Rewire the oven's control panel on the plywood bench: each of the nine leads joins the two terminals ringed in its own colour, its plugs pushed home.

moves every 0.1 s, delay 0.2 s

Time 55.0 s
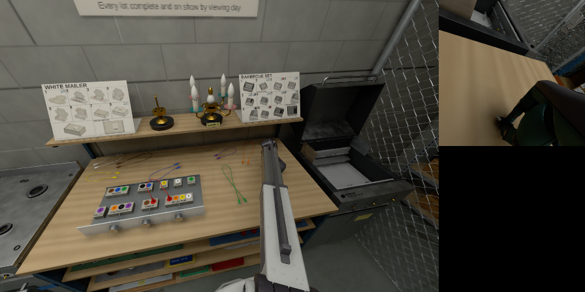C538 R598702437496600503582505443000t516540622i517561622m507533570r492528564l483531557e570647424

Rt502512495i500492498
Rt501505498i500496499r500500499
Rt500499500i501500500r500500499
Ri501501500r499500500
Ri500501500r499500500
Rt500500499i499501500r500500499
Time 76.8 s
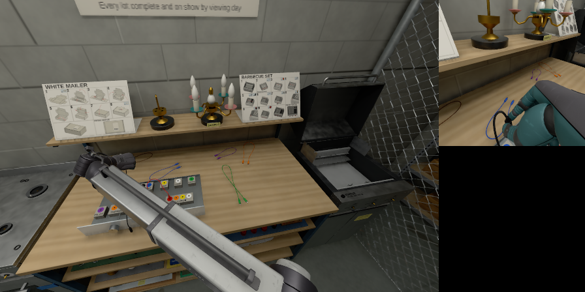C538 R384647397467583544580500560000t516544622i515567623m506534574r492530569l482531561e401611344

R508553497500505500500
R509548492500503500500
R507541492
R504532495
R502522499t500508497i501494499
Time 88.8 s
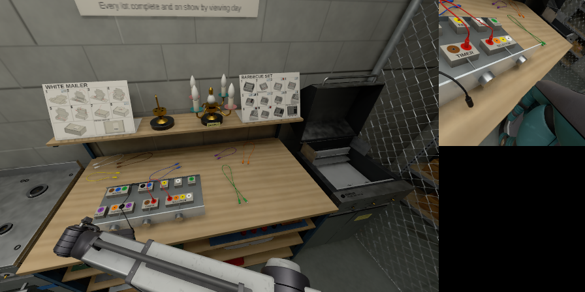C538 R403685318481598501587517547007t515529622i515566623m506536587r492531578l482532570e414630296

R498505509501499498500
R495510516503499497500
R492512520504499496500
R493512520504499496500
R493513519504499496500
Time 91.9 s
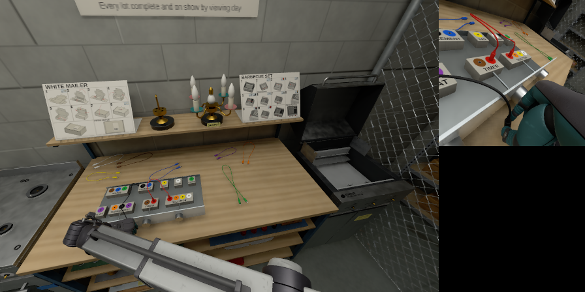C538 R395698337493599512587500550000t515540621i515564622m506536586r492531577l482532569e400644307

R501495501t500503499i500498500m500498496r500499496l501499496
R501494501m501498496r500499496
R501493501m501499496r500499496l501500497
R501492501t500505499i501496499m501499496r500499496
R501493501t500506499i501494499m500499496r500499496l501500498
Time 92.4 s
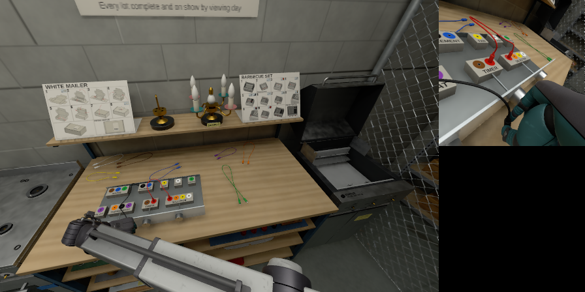C538 R395695337493599512587500550000t516540621i515564622m506534581r492529572l483530563e400643307

R500496501m500499496r500500496l500500498
Rt500507498m500499496
Ri501494499m500499496r500500497l500501499
Rt500508497i501493498m500499496r500500497
R501502501t501509497i501492498m500499496l501500499
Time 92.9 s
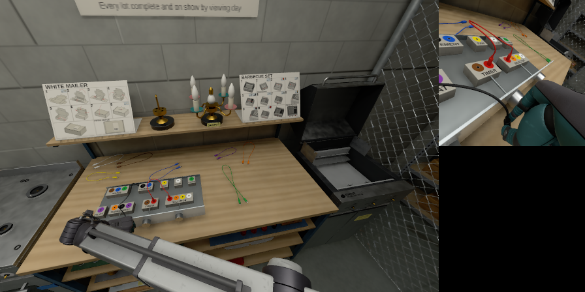C538 R395693337493599512587500550000t516541621i516563622m507533577r492529567l483530560e400640307

R501505501m500500496r499500497l501500499
R501507501t501509497
R500507501m500500497r499500497
R500505501i501491498
R501504501t501509496
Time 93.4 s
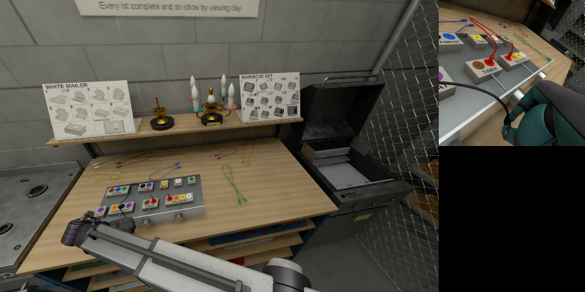C538 R395696337493599512587500550000t515541622i516563622m507533572r492529565l483531557e400642307

Rt501510496
Ri501490498
hold
hold
Rt501510496i502489498
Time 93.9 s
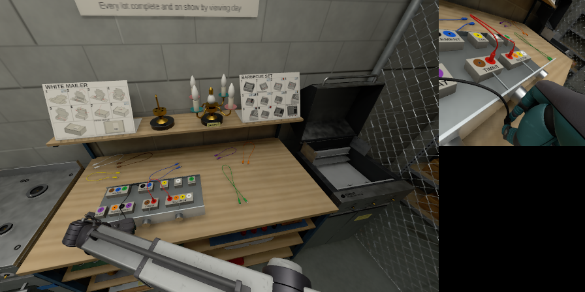C538 R395697337493599512587500550000t515542621i516563622m507533570r492529564l483531557e400644307

Rt501505498i501495499r500500499l501500500
Rt500501500i500501500r500500501l500500501
Rt500499500r499500500l500500501
Ri499501500r499500500l500500501
Ri500501500r500500499l501500500
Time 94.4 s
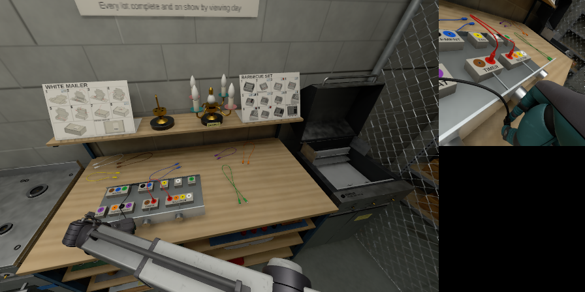C538 R395697337493599512587500550000t515540622i516564623m507533570r492529565l483531557e400644307

Rt500499499i500502500l501500500
Rt500495499i500506500m500500501r501500500
Rt500490500m500502505r500500504l500501504
Ri500503500m500501510r499502509l500500505
Ri499500500m500502512l500501510
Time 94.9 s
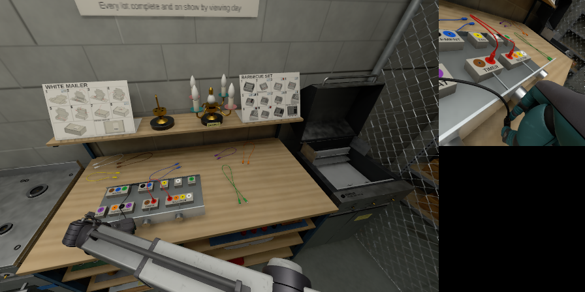C538 R395697337493599512587500550000t515537621i515568623m507533571r492528565l483531557e400644307

R502492499i500498500r499501506l500501507
R506478495i500498500m500501503r500501503l500501504
R510476489i500497500m499501503r500501503l500501502
R513488485m499501504l500501502
R511499488500500499500r500501502l500501504
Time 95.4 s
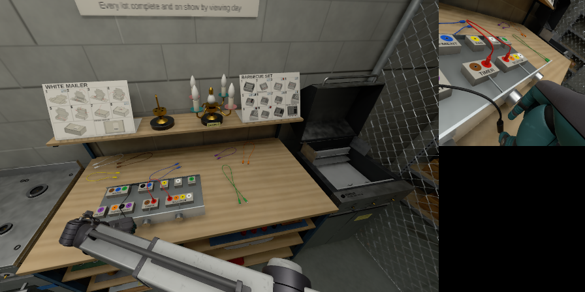C538 R396691335493599512586500550006t515530622i515568623m507535583r491530575l482532566e401640305

R506502495t500499500m500501502
hold
hold
Rl500500501
R499502503
R495507506499499500500
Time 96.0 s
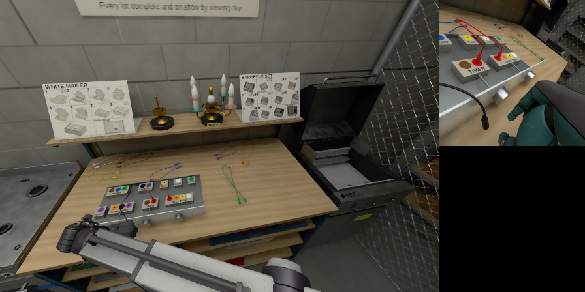C538 R400690331493599512586500550007t515529622i515566623m506536587r491532578l482533570e405638301

R492511509499498500500
R491512510499498500500
R493510510499498500500
R495507510
R496505508
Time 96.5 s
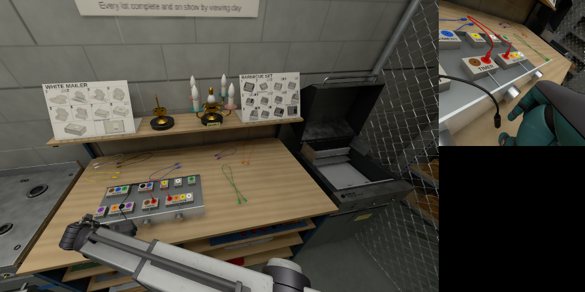C538 R396695334494599510585500553007t515529622i515566623m506536587r491532578l482532570e401642305

R497503506
R498502505
hold
R500500502
hold
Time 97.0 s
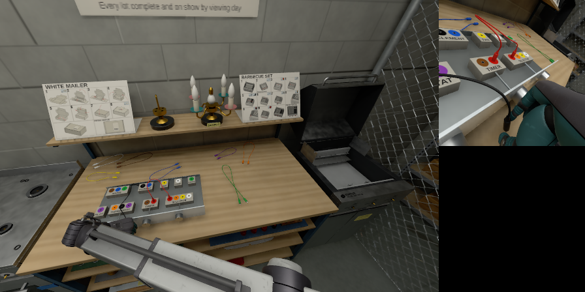C538 R394697337493599510585500553007t515529622i515566623m506536587r491532578l482532570e400644307

hold
Rt500501501i500498500
Rt500504500i501495499
Ri501495499
Rt500505500
Rt500504500i500502500
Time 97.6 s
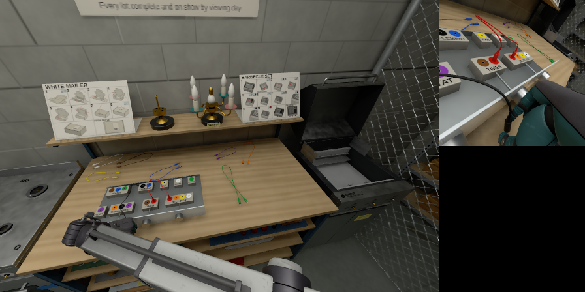C538 R394697337493599510585500553005t515530622i515564623m506536587r491532578l482532570e399644307

Rt500504500i499504501
Rt500504500
Rt500504500
Rt500504500i500498500
Rt500504500i501496499
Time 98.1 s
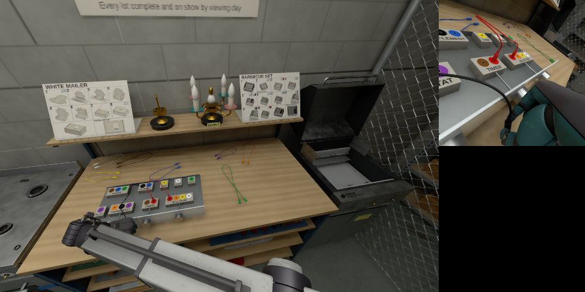C538 R394697337493599510585500553000t515536622i515565623m506536587r491532578l482532570e399644307

Rt500504500i501495499
Rt500501499i500499500
Rt500506497i500496499m500499499r500499498l501500499
Rt501510495i501491498m500498496r500499496l501499496
Rt501512495i502488497m500498496
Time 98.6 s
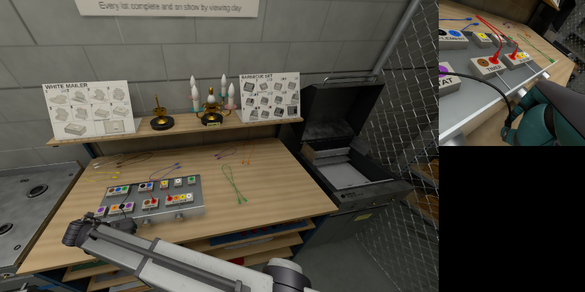C538 R394697337493599510585500553000t515539623i516563622m506537587r491532578l482532570e400644307

R501499501m500498496r500499496l502499496
R501497501m500498496r500499496l502500496
R501494501m501498496r500499496l501500496
R501493501m501498496r500499496l501499496
R501492501m501499496r500499496l500499496
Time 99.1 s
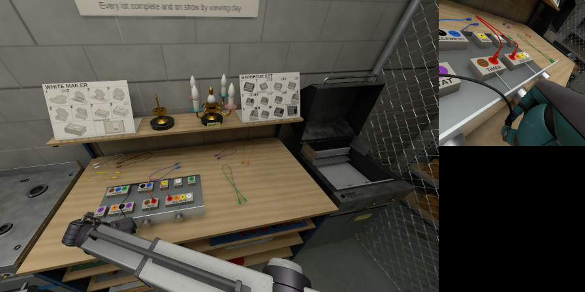C538 R394696337493599510585500553000t515540621i516562622m506535583r492530573l484531564e400643307

R500492502m500499496r500499496l500500496
R500494502
Rm500499496r500499496l500500498
Rm500499496r500500496
hold
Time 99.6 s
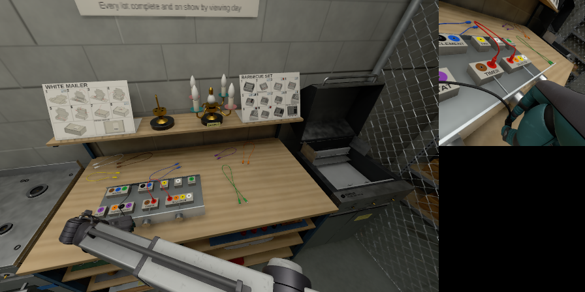C538 R394693337493599510585500553000t516540621i516562622m507534579r492529568l483531558e400640307

R501498500m500499496r500500497
R502490498500500502500m500499496r500500497
R502480496501499504500
R503468494502499505500m500499496
R503461495502499506500
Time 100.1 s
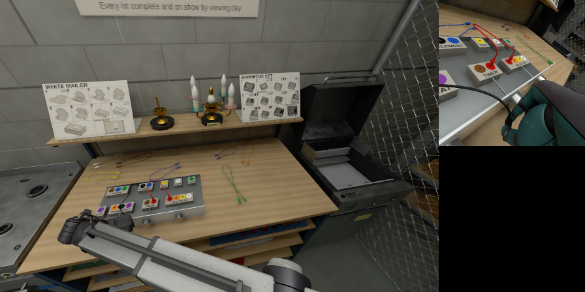C538 R394690336491599511585502553000t515540621i516562622m507533574r492528565l483531557e400638306

R499463506502501506500
R495469521502503506500
R491479534501505504500
R490488540500506502500
R489492543500506501500
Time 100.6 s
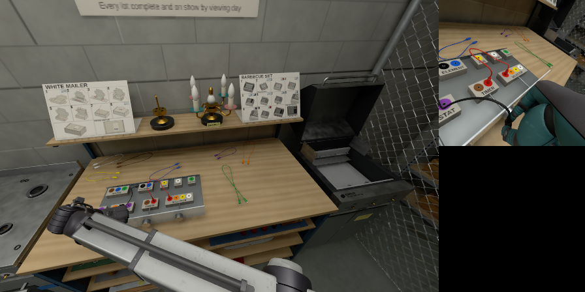C538 R393672340481597515585509552000t515540621i516562622m507532571r492529565l483531557e404623306

R489493544501506501500
R489494543501505501500
R489495543501505501500
R490494543500504501500
R490494544
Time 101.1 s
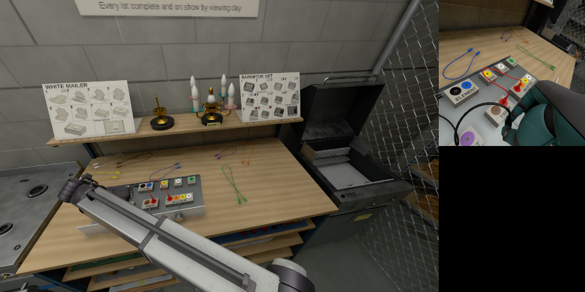C538 R386668365482597517591510541000t515540621i516562622m507532571r492529565l483531557e394618331

R490494544499499501500
R492493544499496501500
R497492544498494502500t502510496
R502491544498492502500
R506485542499489502500
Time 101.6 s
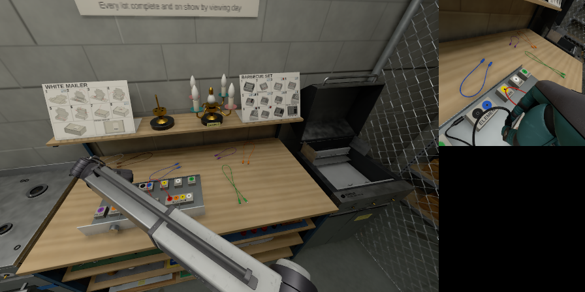C538 R381665386480597514590512543000t515540621i516562622m507532570r492529565l483531557e389615349

R506477536500487503500
R503468527501488503500
R499461518502489504500
R497458512503489504500
R498457509504489504500
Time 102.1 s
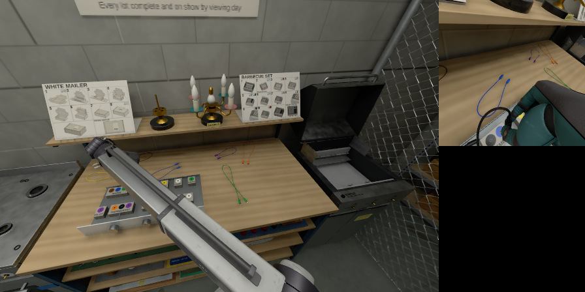C538 R381651405472596508577517561000t516540621i516562622m507532570r492529565l483531557e396601366

R499456506505490504500
R500455503505490504500
R501456502505489503500
R502456501505489503500
R502456500505490503500
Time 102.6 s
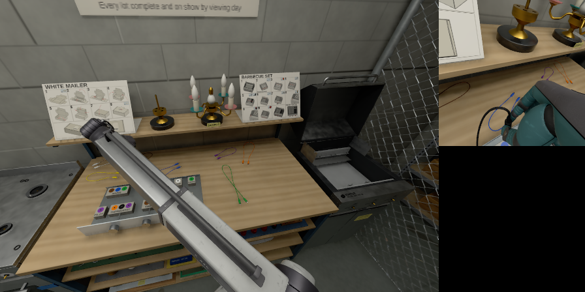C538 R380629407465593509564516575000t516540621i516562622m507532570r492529565l483531557e401586365

R501456500506490503500
R501456501506490502500
R502456501506490502500
R502456501507490502500
R502457500507490502500
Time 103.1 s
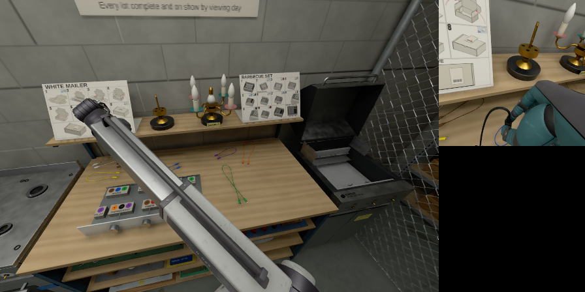C538 R380605408459591511547510588000t516540621i516562622m507532570r492529565l483531557e409568362

R502459500506492502500
R502463501505495502500
R502470501504497502500
R502477501503499502500
R501483501
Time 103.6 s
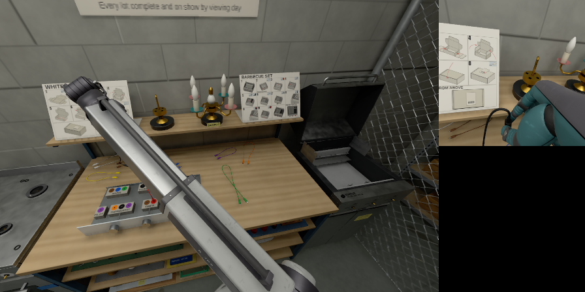C538 R380584407455588515534501594000t516540621i516562622m507532570r492529565l483531557e415552359

R501487501501500501500
R501493501
R501498501500500501500
hold
hold
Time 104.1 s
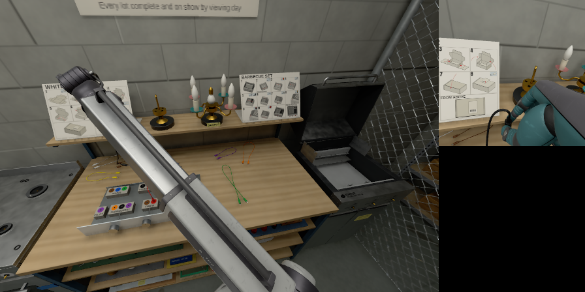C538 R380577407453587517533500594000t516540621i516562622m507532570r492529565l483531557e416546358

hold
R504500492
R507500482500500501500
R508499474501500502500
R508499469501500502500
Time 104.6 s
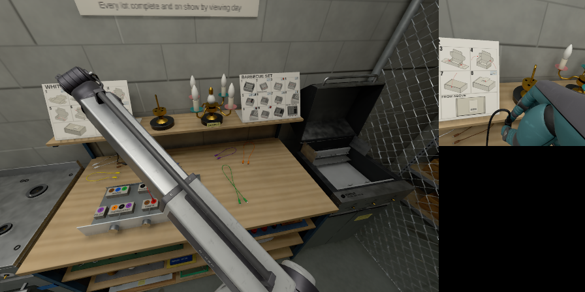C538 R381577405453586517533500594000t516540621i516562622m507532570r492529565l483531557e416546357

R508499465501500502500
R509499462501500503500
R512499454501500504500
R515499447501500504500
R517500442501500504500
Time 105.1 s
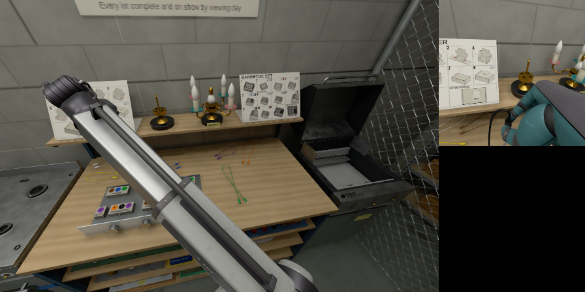C538 R386576383448583519534499594000t516540621i516562622m507532570r492529565l483531557e424548335

R518501440501499505500
R518502438500499505500
R518505440500499505500
R516515446
R515524454499500501500
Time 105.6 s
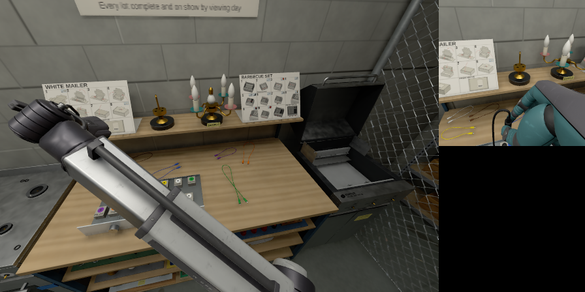C538 R394577350440578521533500594000t516540621i516562622m507532570r492529565l483531557e438554305

R512530464498501500500
R510533472498502499500
R509532475498502498500
R509529476498501498500
R507527482498501498500
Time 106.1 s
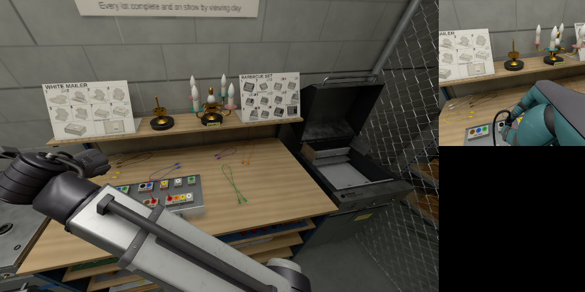C538 R400591332441578521535501594000t516540621i516562622m507532570r492529565l483531557e444565290

R505527490499502497500
R503528497499503496500
R502526501499503496500
R501516502499502497500
R501505502
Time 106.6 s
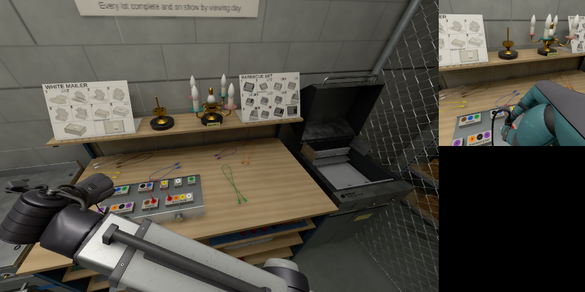C538 R403606324445581522539501592000t516540621i516562622m507532570r492529565l483531557e445577283

hold
hold
hold
hold
R501499502
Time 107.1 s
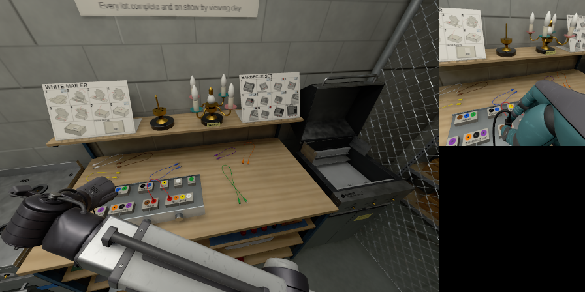C538 R403609325447582522540500592000t516540621i516562622m507532570r492529564l483531557e444580283

hold
hold
hold
R499504505t502509497i501490498
R496510510t502507497i501491498
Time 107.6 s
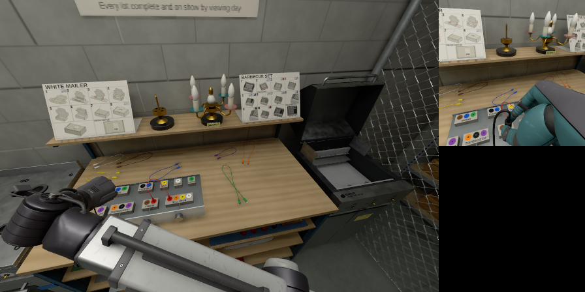C538 R403609325447582522540500592000t516540621i516562622m507532570r492529565l483531557e444580283

R493518516i501492498
R492523522t501507498i501493499
R490522530500502500500t501507498i501495499m500501500
R490518534500504500500
R493512528
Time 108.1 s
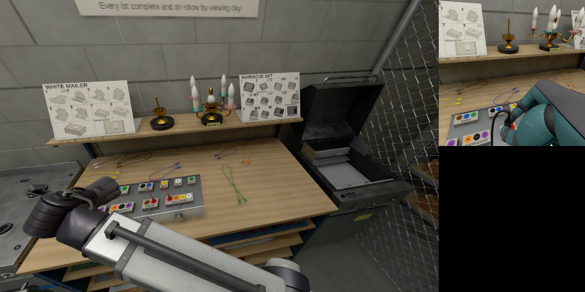C538 R399619334448582523541500591000t516538622i516561622m507532570r492529564l483531557e440587290

R496505518500502500500i500496499m500500501r500501499
R498501511500502500500
R499500510
R499501509500501500500t500507497m500500501l501500502
R499501509500501500500
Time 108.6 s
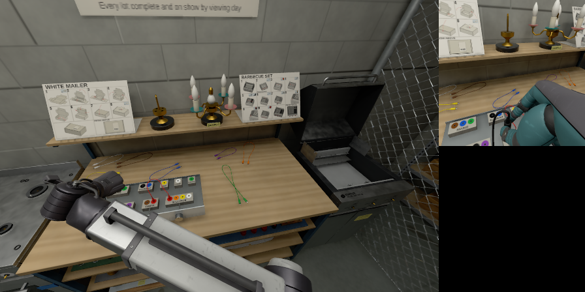C538 R396622343449582525544501590000t516539622i516561622m507533571r492529565l483531557e435590297

R499501508500501500500
R499500508500501500500m500500501
R499500508500502500500
R499500509
R499501509
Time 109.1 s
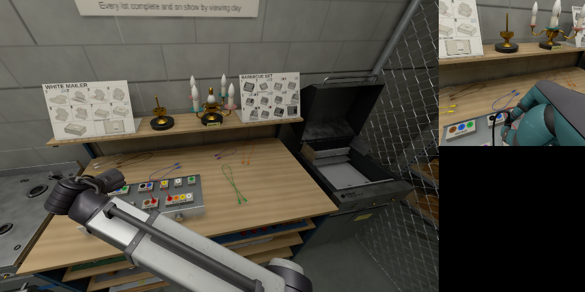C538 R395623347449582526546500589000t516539622i516562622m507533572r492529565l483530557e433590300

R499501509500501501500
R499500509
R499500509500502500500
R499501508
R499501509500501500500
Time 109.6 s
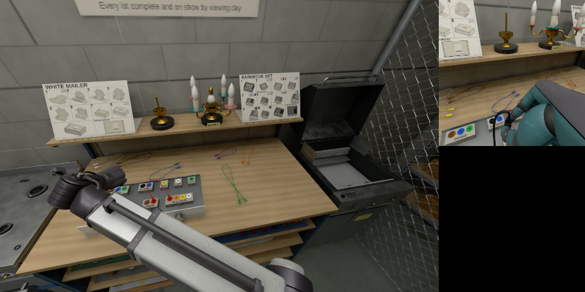C538 R394623351450582527548501587000t516539622i516562622m507533572r492529565l483530557e431590304

R499501510500502500500
R498502513
R496504519500503500500
R494506527500505500500
R491512537500509500500
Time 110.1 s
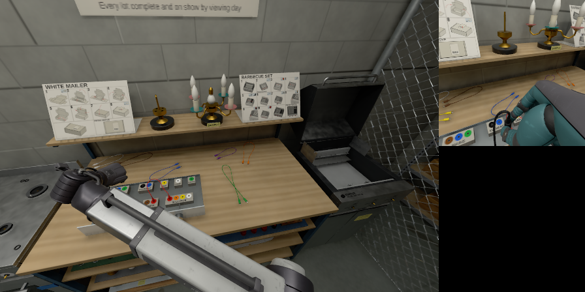C538 R392624358451582529552500586000t516539622i516562622m507533572r492529565l483530557e428591309

R488519545499512500500
R488526548499513500500
R489531546500514500500
R491536541500515500500
R492540537500515499500
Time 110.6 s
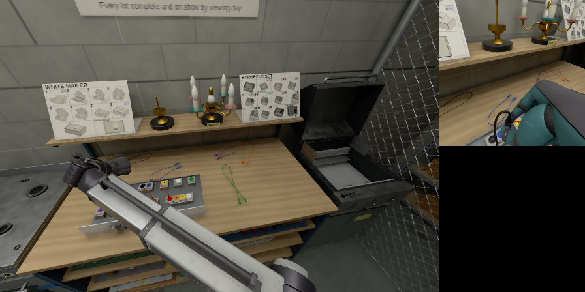C538 R387634378457583537566501575000t516539622i516562622m507533572r492529565l483530557e416597324

R495545531500513499500
R498550524500512500500
R504552517500510500500
R507553511500508500500
R507548505
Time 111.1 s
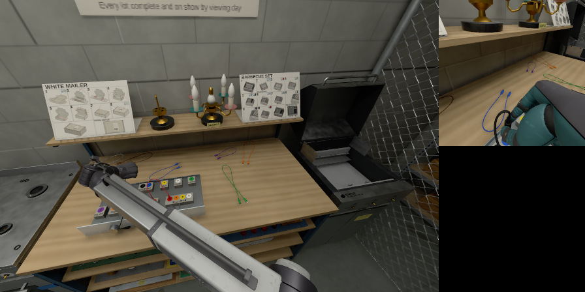C538 R384658394469583546583500556000t516539622i516562622m507533572r492529565l483530557e401616340

R506542503
R505532501
R502522501
R501511501
hold
